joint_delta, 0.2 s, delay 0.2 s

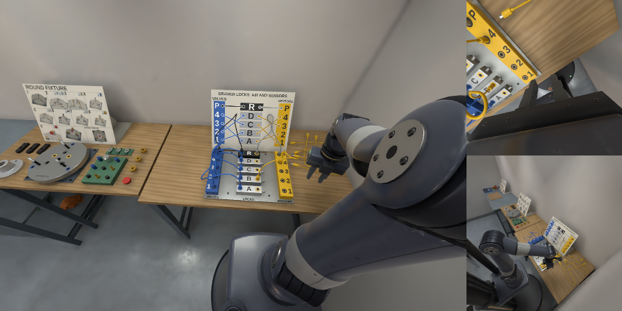R joints 23 10 107 0 66 -2, 341 -122 158, -5 2 -100, -36 -93 0, 30. Torso joints 502. Base. Camera 16 158 662, 63 4 -78, 6 -100 0

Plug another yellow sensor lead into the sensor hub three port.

R561610386531602636500 B500500500
